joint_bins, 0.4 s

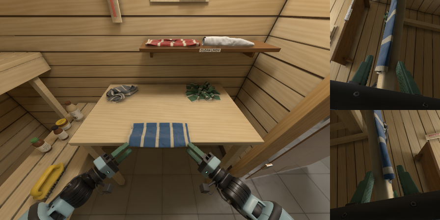R joints 24 36 -30 119 -165 1 -81, 470 -113 800, 77 64 3, -5 1 100, 46. L joints 19 41 -22 119 -29 7 149, 469 169 802, 76 -65 3, 5 0 -100, 46. Torso joints 355. Base. Head 0 42. Camera 216 0 1263, 74 0 -67, 0 -100 0

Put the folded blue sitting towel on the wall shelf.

130 115 132 126 166 139 86 53 139 129 118 128 130 114 131 53 128 128 128 128 128 128
